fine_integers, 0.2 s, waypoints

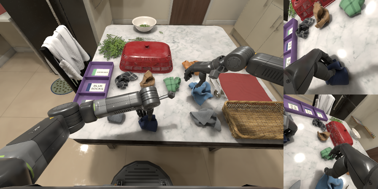R 502 -254 179, 0 1 -100, 77 64 1, 44, tips 15 18 124, 21 76 125, 4 77 125, -12 77 122, -27 79 109. L 380 -37 36, -35 -10 -93, -89 -28 36, 14, tips 15 -32 124, 21 -61 125, 4 -61 125, -13 -61 122, -28 -61 109. Base. Head 0 52. Camera 78 -2 643, 60 0 -80, 0 -100 0
50212,-25399,17903,-13318,-28446,-97,4366,1490,1776,12422,2091,7632,12530,386,7652,12530,-1238,7680,12166,-2747,7880,10932,38044,-3700,3584,22771,-16752,-3237,1431,1504,-3195,12393,2053,-6116,12492,396,-6136,12514,-1281,-6084,12183,-2795,-6115,10933,0,0,0,8,9063

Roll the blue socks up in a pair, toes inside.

50187,-25394,17910,-13329,-28442,-29,4363,1501,1753,12423,2081,7463,12527,391,7570,12523,-1232,7615,12168,-2735,7815,10928,38244,-3700,3384,24350,-17925,-1311,2791,1500,-2516,12397,2125,-6785,12559,398,-6878,12516,-1282,-6891,12185,-2798,-7084,10935,31,-63,2,-15,9043
